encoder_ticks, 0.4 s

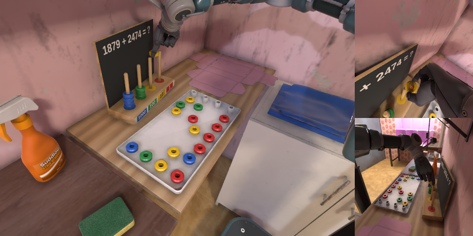R joints 98 21 -102 88 -125 87 -47, 667 -34 185, 31 20 -93, 55 -83 0, 17, tips 15 24 124, 15 67 125, 7 45 63, -10 43 56, -22 42 51. Torso joints 692. Camera 170 425 457, 48 -59 -65, -74 -67 6
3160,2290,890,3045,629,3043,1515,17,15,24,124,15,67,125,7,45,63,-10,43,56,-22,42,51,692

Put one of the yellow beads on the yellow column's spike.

3156,2271,892,3020,629,3039,1511,2,16,36,121,17,56,122,7,45,63,-11,43,55,-22,42,51,692
